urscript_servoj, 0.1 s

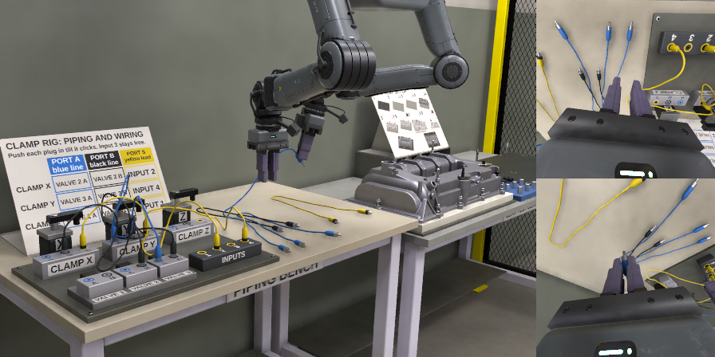R joints -25 16 -31 116 -14 -73 -2, 243 -70 193, 15 19 -97, -77 64 0, 12. L joints -38 17 -19 121 -8 -80 16, 177 176 180, 0 -1 -100, 29 96 -1, 20. Torso joints 773. Base. Camera -797 1415 537, 60 -77 -22, -78 -62 2
servoj([-0.4316, 0.2775, -0.5343, 2.0294, -0.2378, -1.2777, -0.0389]) # right
rq_move(223) # right
servoj([-0.6585, 0.2932, -0.3291, 2.1161, -0.1374, -1.3982, 0.2734]) # left
rq_move(200) # left
set_torso([0.773])
set_base([0.000, 0.000, 0.0000])

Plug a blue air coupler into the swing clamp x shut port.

servoj([-0.4322, 0.2770, -0.5334, 2.0296, -0.2386, -1.2770, -0.0392]) # right
rq_move(255) # right
servoj([-0.5827, 0.1966, -0.2973, 1.9839, -0.1658, -1.5104, 0.2301]) # left
set_base([0.000, 0.000, -0.0001])
